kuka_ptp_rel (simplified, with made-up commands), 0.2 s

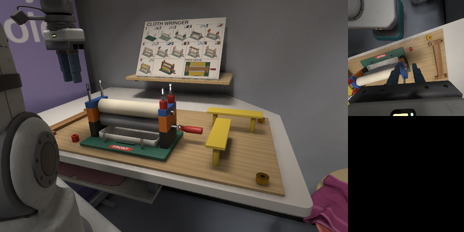R joints -50 -2 121 0 62 44, 296 277 206, 0 -1 -100, -10 100 -1, 34. Torso joints 380. Camera 41 -282 299, 73 58 -36, 62 -79 -2

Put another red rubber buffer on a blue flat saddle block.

PTP_REL {A1 -3.03, A2 4.02, A3 3.39, A4 0.01, A5 -7.23, A6 4.02}
